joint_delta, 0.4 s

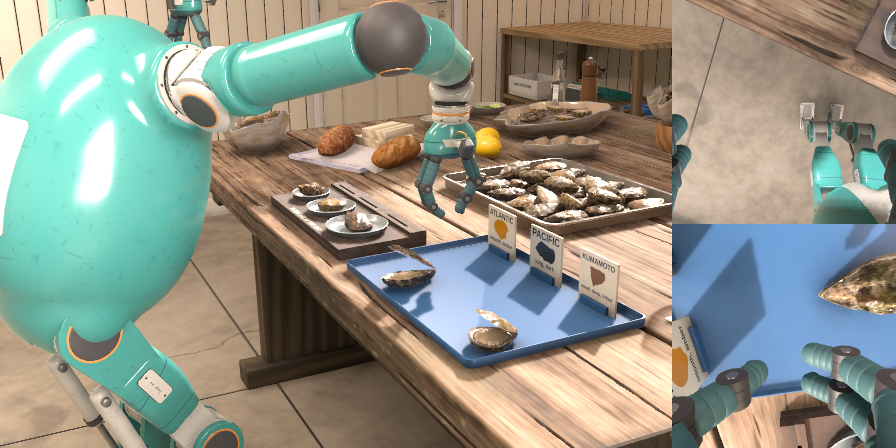R joints 54 107 -40 116 -79 74 56, 395 -423 115, -1 1 -100, -90 44 1, 23, tips 0 -20 145, 12 21 146, -12 19 146. L joints 120 96 -60 123 -57 106 -29, 355 280 330, 0 0 -100, 0 -100 0, 126, tips 0 75 145, 12 -74 147, -12 -74 147. Torso joints 411. Base. Camera -635 -1291 531, 63 71 -31, 74 -67 -4

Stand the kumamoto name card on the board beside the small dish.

R458564468362582459278499t500500501i500499501m500500501 L500499500500500501501500 B500500500
